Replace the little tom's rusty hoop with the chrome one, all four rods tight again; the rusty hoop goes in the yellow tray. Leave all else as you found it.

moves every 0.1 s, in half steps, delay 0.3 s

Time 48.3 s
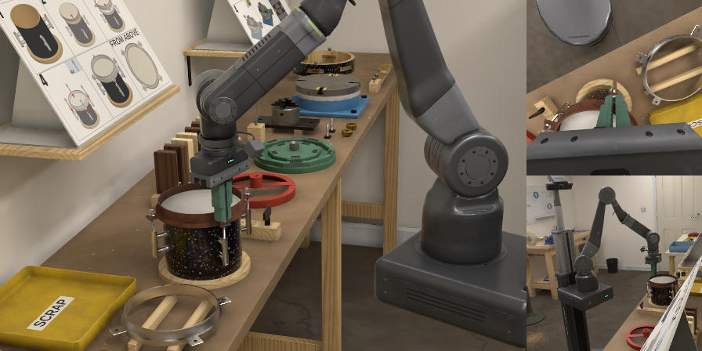C521 R477660615500600501440501420013e541535608

hold
R501498502500544500500
R501498502500586500500
R501498502500604500500
R503498500500606500500
R503500500500606500500
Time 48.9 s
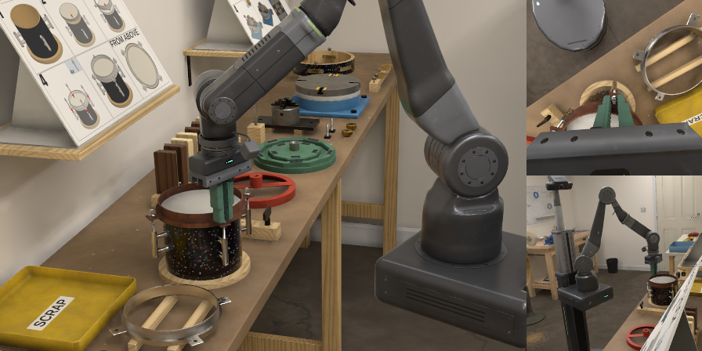C521 R477660615500600500424501435010e541535608

R503500500501606502500
R501498502501606502500
R503498500500604500500
R501498502500604500500
R501500502500606500500
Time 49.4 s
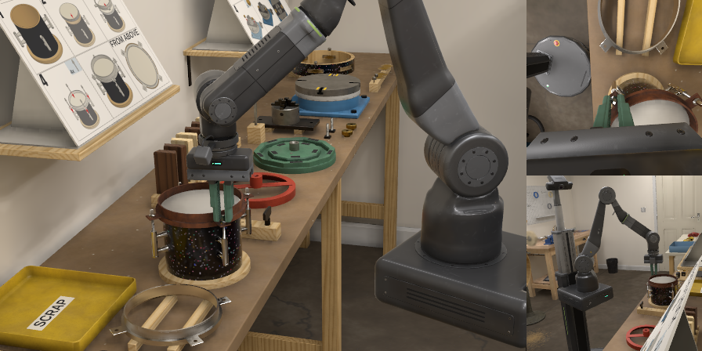C521 R477661615500600501404500527010e541535608

R503500500498606501500
R503498500498606501500
R503498500500606500500
R501498502500606500500
R501500502500606500500
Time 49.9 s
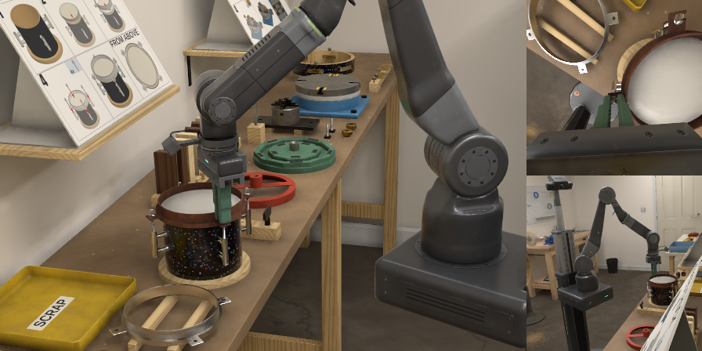C521 R478661614500600500469500595010e541535608

R501500502500606500500
R503498500500606500500
R503498500500604500500
R503498500500604500500
R501500502500606500500
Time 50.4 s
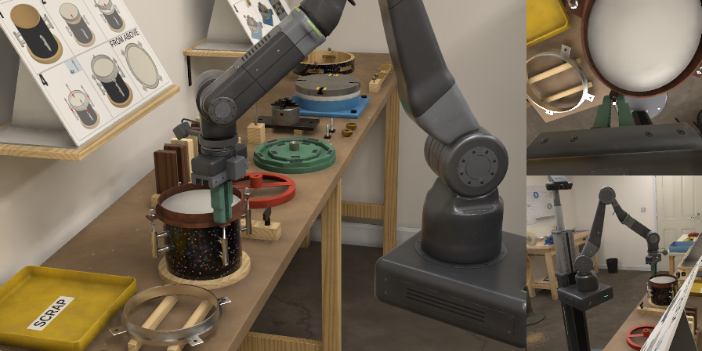C521 R477661615500600500562500578010e541535608

R501500502498606501500
R501498502498606501500
R503498500500606500500
R503498500500598500500
R503500500500562500500
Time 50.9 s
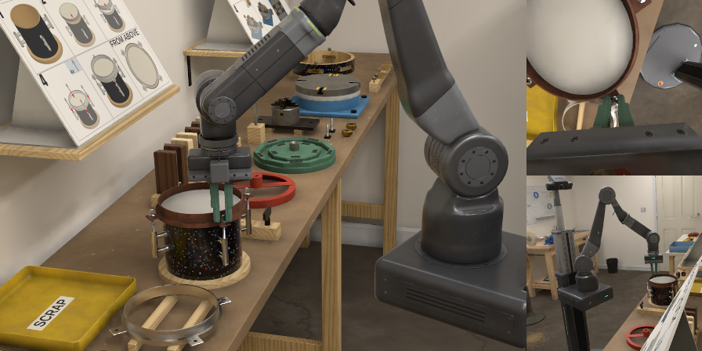C521 R477661615500600499600500492010e541535608

hold
hold
R501498502501500502490
hold
R503498500500500500500
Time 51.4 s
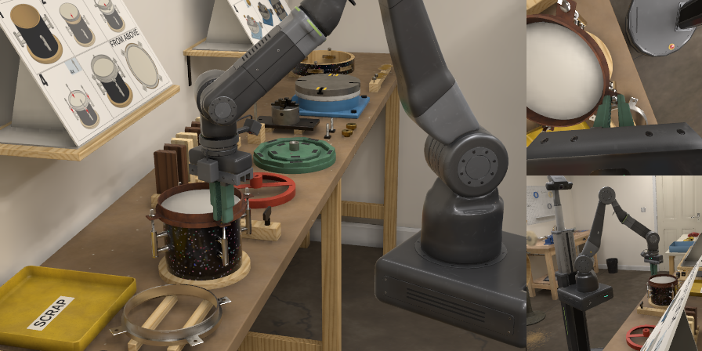C521 R478661614500600500580500439010e541535608

hold
R501498502500492500500
R501498502500456500500
R501498502500418500500
R501498502500398500500
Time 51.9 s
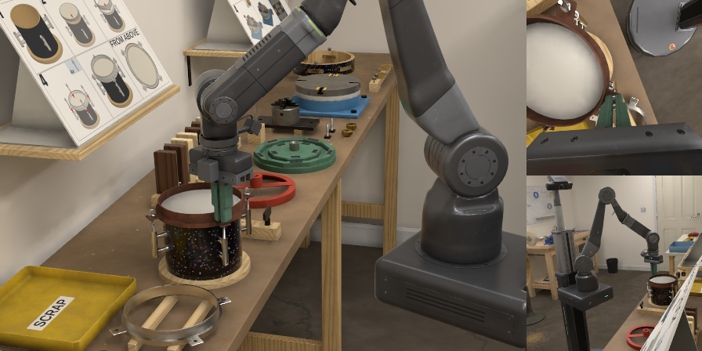C521 R477660614500600500580500440004e541535608

R501498502500394500500
R501498502500394500500
R501498502500394500500
R501498502500394500500
R501498502500396500500
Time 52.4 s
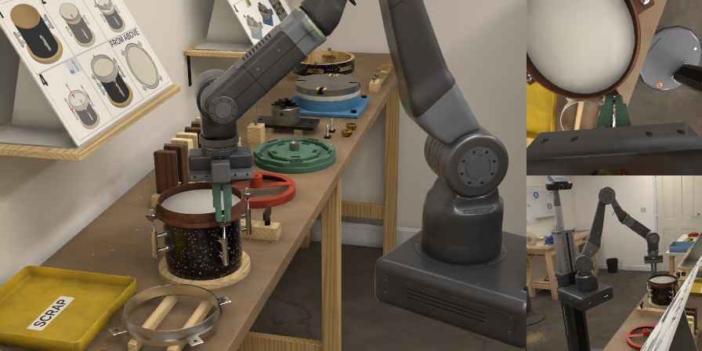C521 R478660614500600500599500515004e541535608

R501498502500396500500
R501498502500394500500
R501498502500394500500
R501498502500394500500
R501498502500394500500
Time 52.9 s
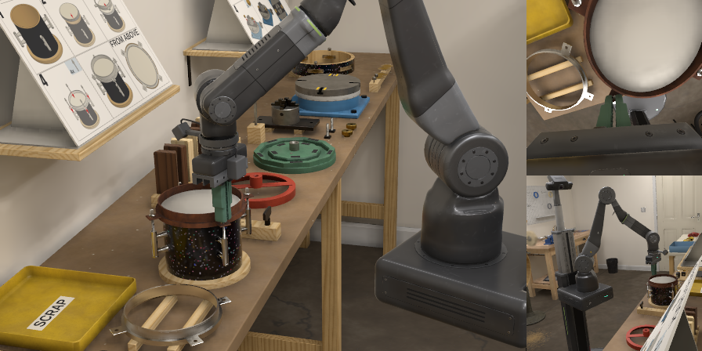C521 R478660614500600500543500591004e541535608

R501498502500394500500
R501498502500394500500
R501498502500394500500
R501498502500394500500
R501498502498394501500
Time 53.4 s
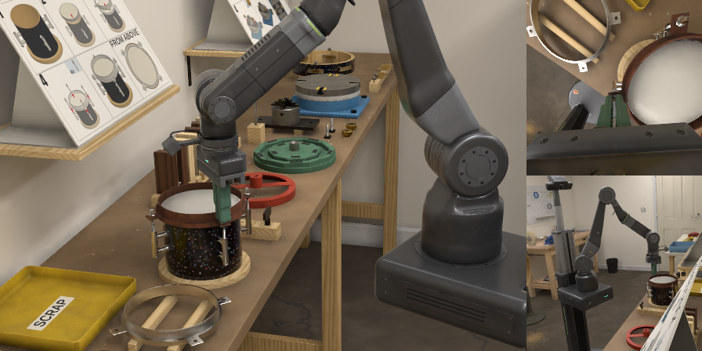C521 R478660614501600500448500585004e541535608

R501498502498394501500
R501498502501396502500
R501498502501396502500
R501498502500394500500
R501498502500394500500
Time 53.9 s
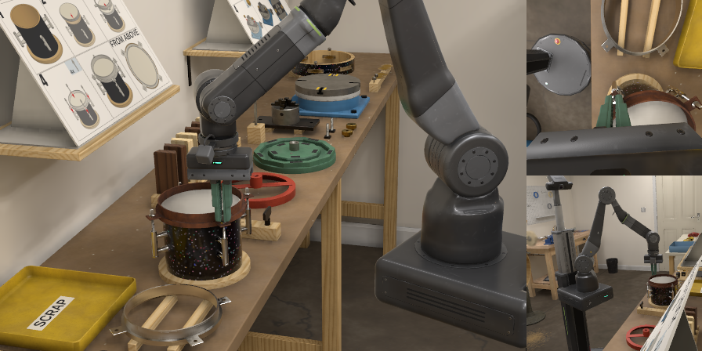C521 R478660615500600500400501504004e541535608

R501498502500402500510
R501498502500438500506
R501498502500476500500
hold
hold
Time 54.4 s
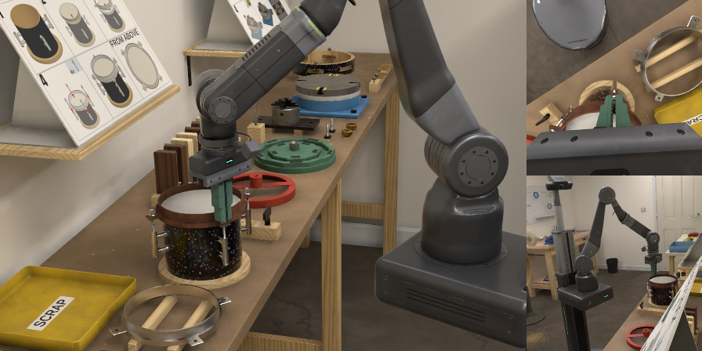C521 R477660615500600500436501423004e541535608

R503500500
hold
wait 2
R503498500498544501500
R503498500498588501500
R501498502500604500500
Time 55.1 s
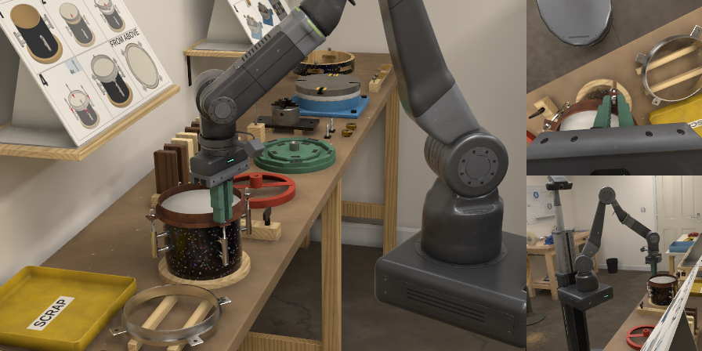C521 R477660614500600500440501420010e541535608

R501500502500606500500
R501500502500606500500
R503498500500606500500
R503498500500606500500
R503498500500606500500
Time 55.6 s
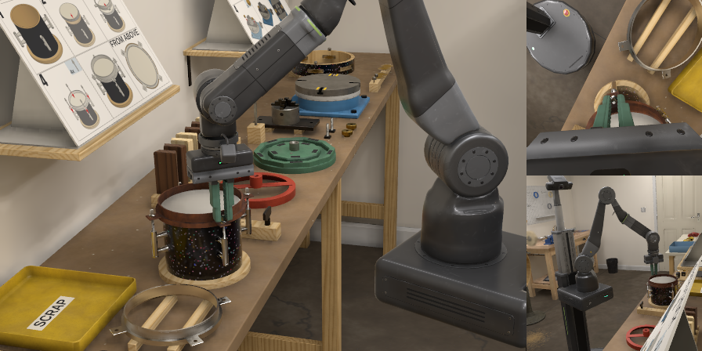C521 R477660614500600500402500478010e541535608

R501500502500606500500
R501500502500604500500
R501498502500604500500
R503498500500606500500
R503498500500606500500
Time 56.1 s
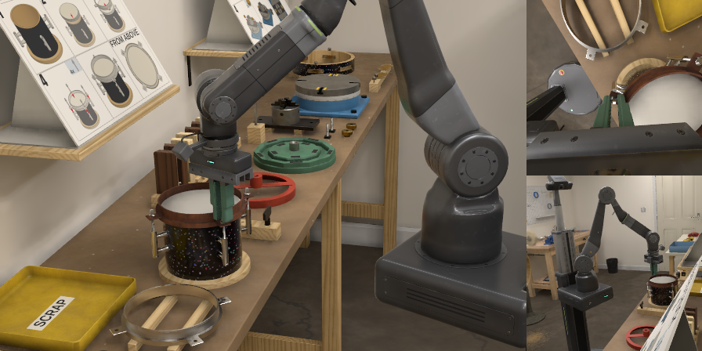C521 R477660614500600500428500570010e541535608

R503500500500606500500
R501500502500606500500
R501498502498606501500
R501498502498606501500
R503498500500606500500
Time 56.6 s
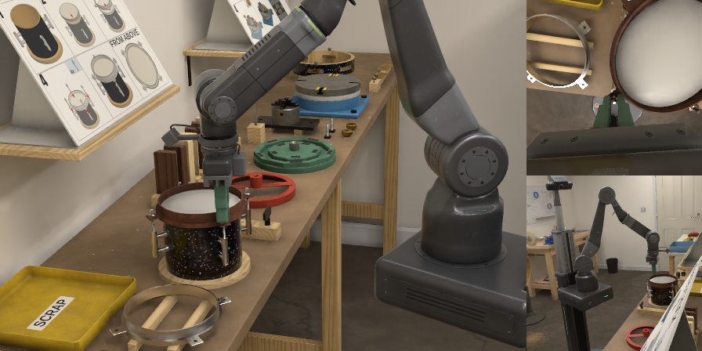C521 R477660614500600500518500598010e541535608

R503500500500604500500
R503500500500604500500
R501498502500606500500
R501498502500606500500
R503498500500606500500
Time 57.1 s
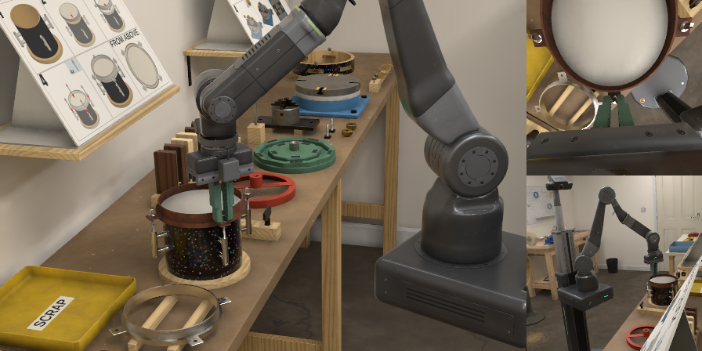C521 R477660614500600500592500540010e541535608

R503500500500598500500
R501498502500562500500
hold
hold
R503500500501500502490
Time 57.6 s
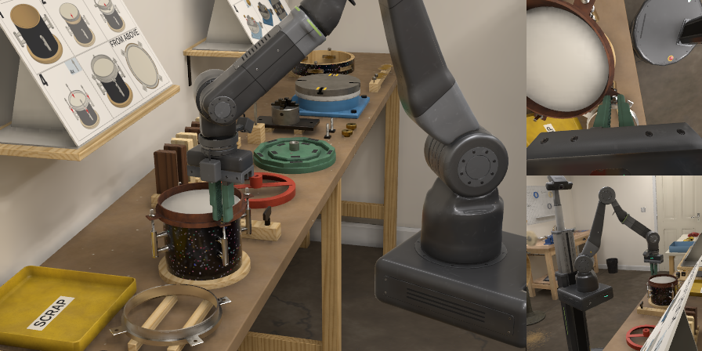C521 R477660614500600500585500448010e541535608

hold
hold
hold
hold
hold
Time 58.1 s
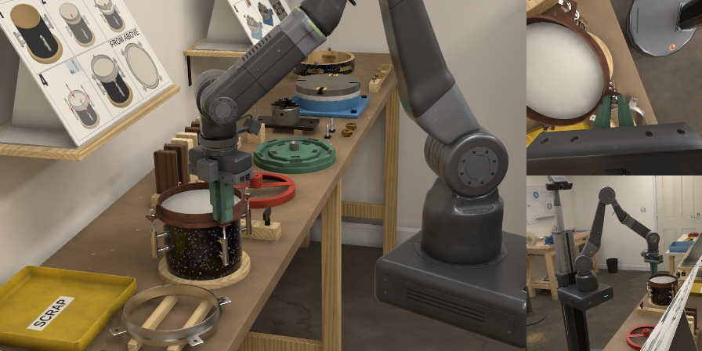C521 R477660614500600500580500439010e541535608

R501498502498492501500
R501498502498456501500
R501498502500418500500
R501498502500398500500
R501498502500394500500
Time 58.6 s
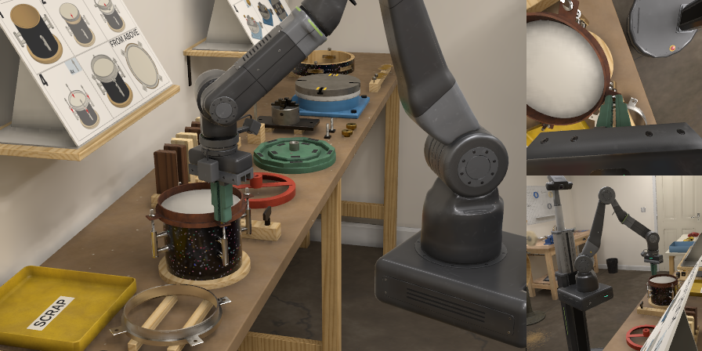C521 R477660614500600500583500445004e541535608

R501498502500396500500
R501498502500396500500
R501498502500394500500
R501498502500394500500
R501498502500394500500
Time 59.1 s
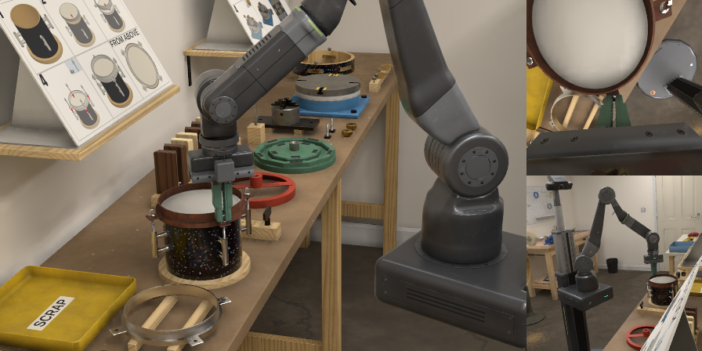C521 R478660614500600500594500534004e541535608

R501498502500394500500
R501498502500394500500
R501498502500394500500
R501498502500394500500
R501498502500394500500
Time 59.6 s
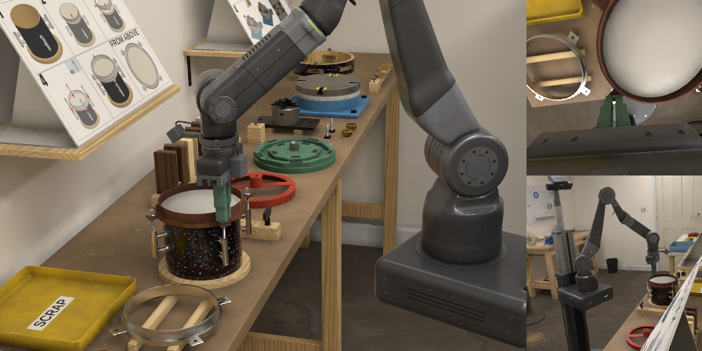C521 R478660614500600500524500597004e541535608

R500498500500394500500
R500498500500396500500
R500498500500396500500
R500498500498394501500
R500498500498394501500
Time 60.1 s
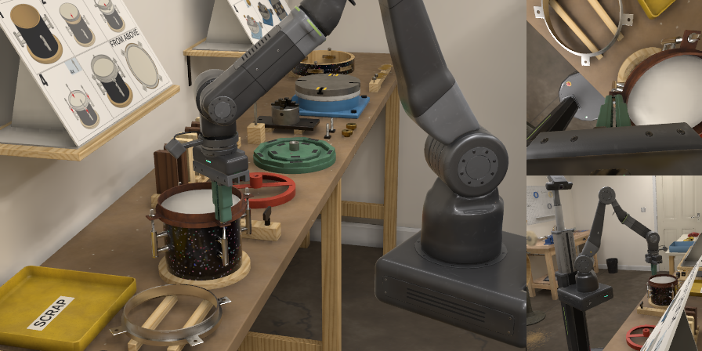C521 R478660615501600500432500574004e541535608

R500498500500394500500
R500498500500394500500
R503498500498394501500
R503498500498394501500
R503498500500402500510
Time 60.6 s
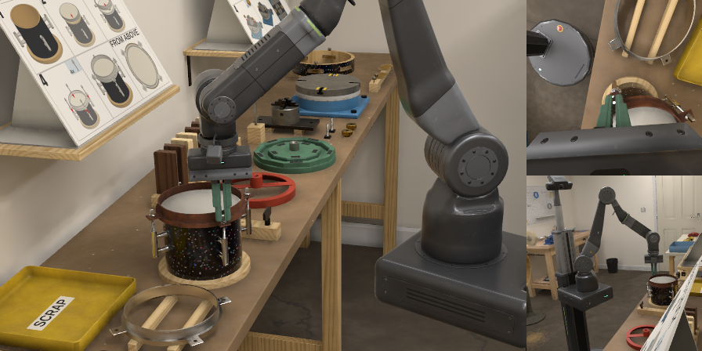C521 R477660615501600500401501485004e541535608

R503498500500438500506
hold
hold
R503498500500500500500
hold
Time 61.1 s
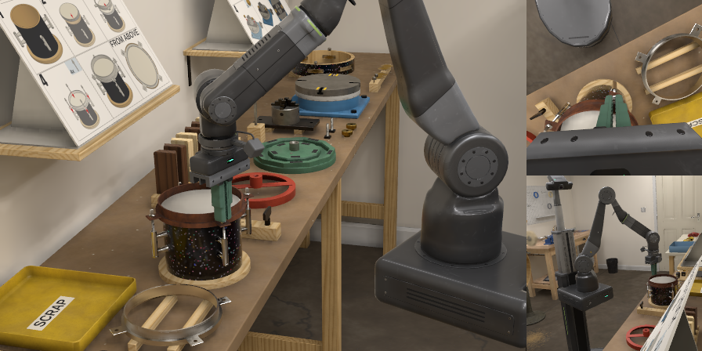C521 R477660615500600500439500420010e541535608

hold
R501500502
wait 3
R503498500500544500500
R503498500500588500500
R501498502500604500500
R501498502500604500500
R503500500500606500500
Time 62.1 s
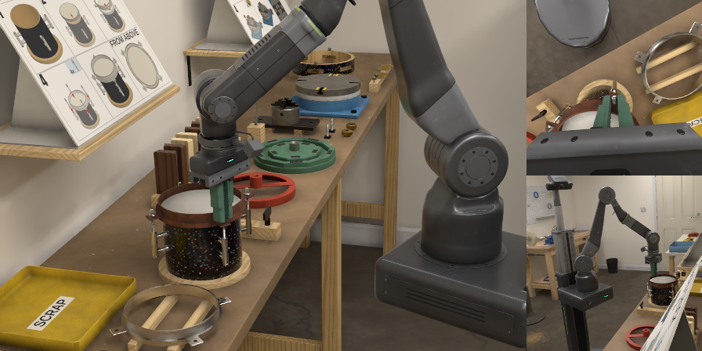C521 R477660615500600500430501428010e541535608

R503500500500606500500
R503500500500606500500
R501498502501606502500
R501498502500606500500
R503498500500606500500
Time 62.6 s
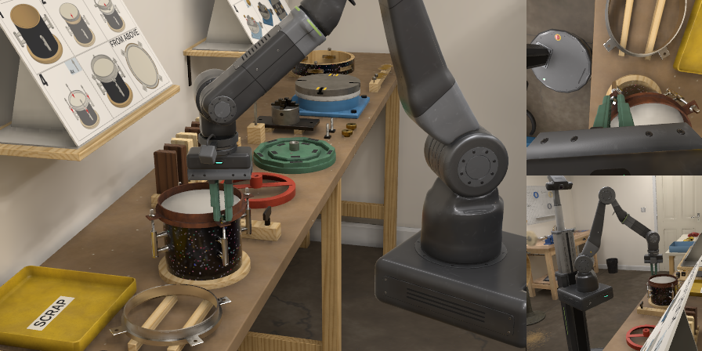C521 R477660614501600500402501517010e541535608

R503500500500606500500
R503500500500604500500
R501498502500604500500
R501498502500606500500
R501498502500606500500
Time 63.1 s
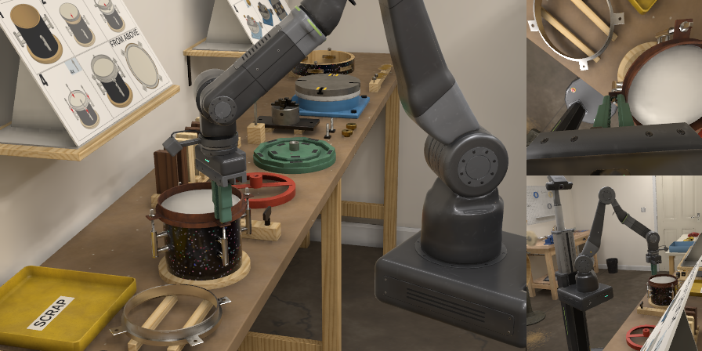C521 R477660614500600500460500592010e541535608

R503498500500606500500
R503500500500606500500
R503500500500606500500
R501498502500606500500
R501498502501604502500
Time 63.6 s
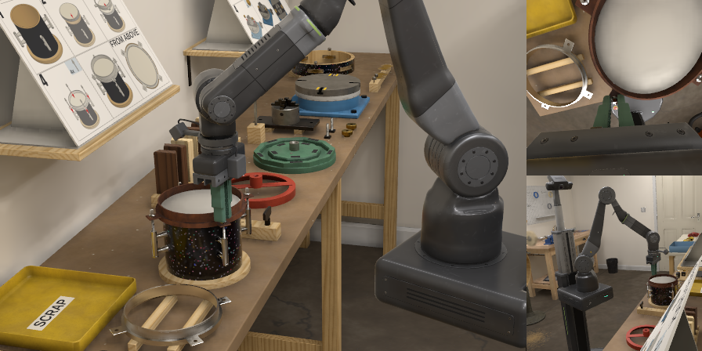C521 R477660614501600500554500584010e541535608

R501498502501604502500
R503500500498606501500
R503500500498606501500
R501498502500598500500
R501498502500562500500
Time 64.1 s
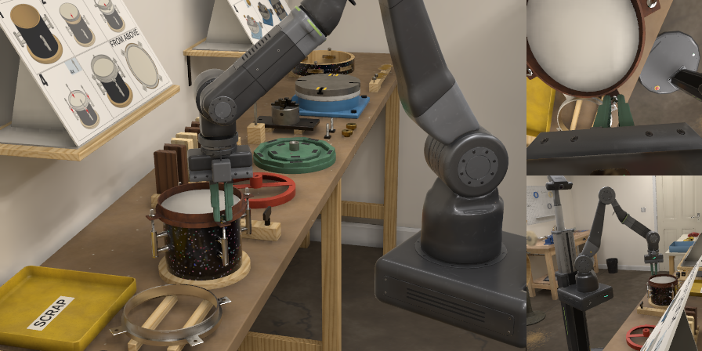C521 R477660614500600500600500502010e541535608

R503498500500524500500
hold
R501498502500500500490
R501500502
hold
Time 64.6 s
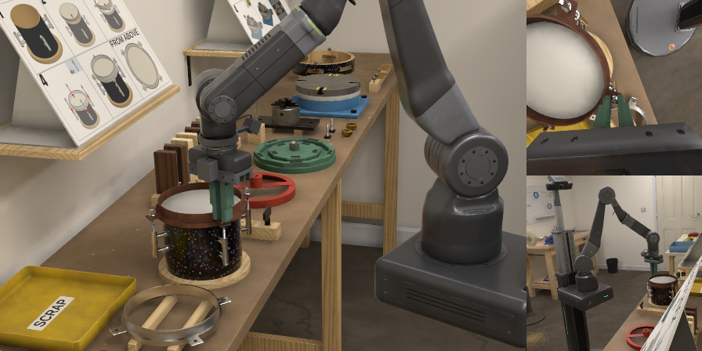C521 R477660614500600500579500439010e542535608

hold
hold
hold
R501498502500492500500
R501498502500456500500
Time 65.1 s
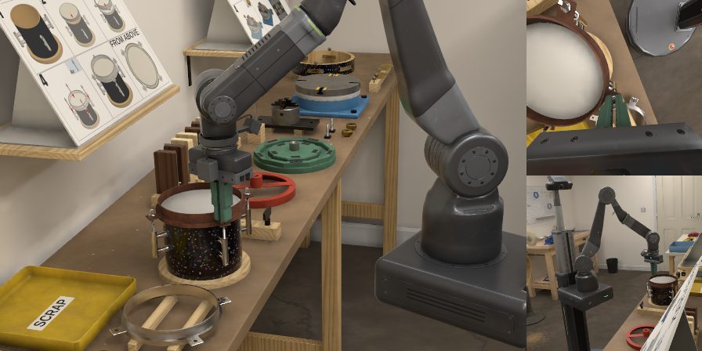C521 R477660614500600500579500439004e541535608

R501498502500416500500
R501498502498398501500
R501498502498396501500
R501498502500394500500
R501498502501394502500
R501498502500394500500
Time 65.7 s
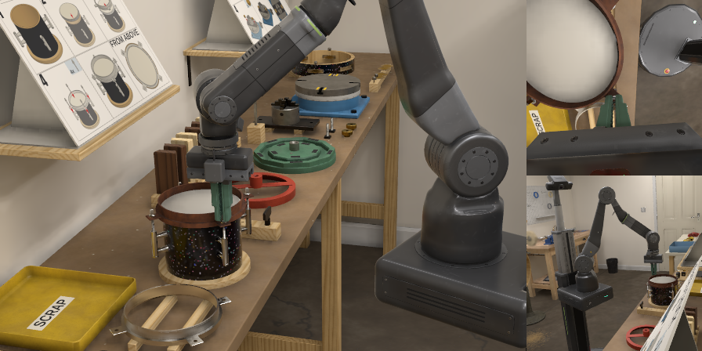C521 R477660614500600500599500486004e541535608

R501498502500394500500
R501498502500394500500
R501498502500394500500
R501498502500394500500
R501498502500394500500
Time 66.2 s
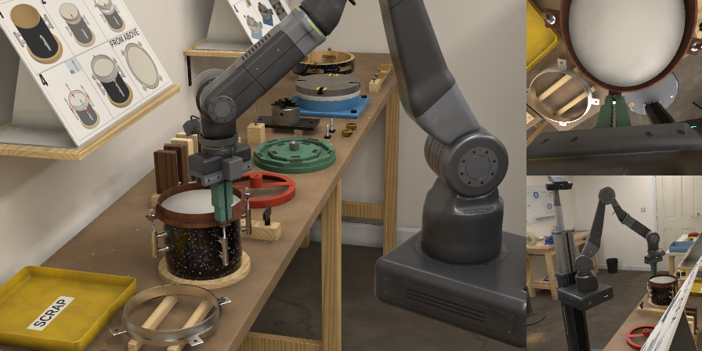C521 R478660614500600500567500575004e541535608

R501498502500396500500
R501498502500396500500
R501498502498394501500
R501498502500394500500
R501498502500394500500
